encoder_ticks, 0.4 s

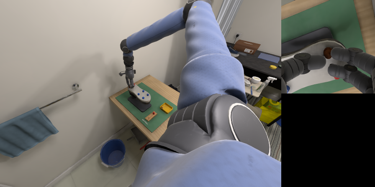R joints -60 118 33 98 -59 9 152, 687 -618 173, 0 0 -100, 86 -52 0, 5, tips 0 -15 159, 15 14 161, -15 10 160. Torso joints 830. Base. Head -50 44. Camera 109 -72 849, 46 -55 -70, -76 -65 0
1368,3385,2420,3161,1381,2150,3779,5,0,-15,159,15,14,161,-15,10,160,830,0,0,2048,1482,2548

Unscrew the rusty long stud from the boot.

1379,3396,2397,3159,1397,2161,3632,0,0,-7,154,15,6,157,-15,5,157,829,0,0,2048,1482,2548
